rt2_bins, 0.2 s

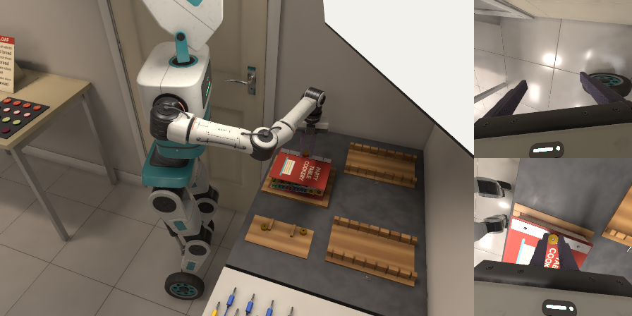R 531 -14 918, 0 0 -100, 100 -7 0, 23. L -180 325 394, -34 0 -94, 94 3 -34, 128. Base. Camera 359 -1116 1860, -7 74 -67, 100 8 -2

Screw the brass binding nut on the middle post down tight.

0 128 128 128 129 128 37 255 128 128 128 128 128 128 0 128 128 128
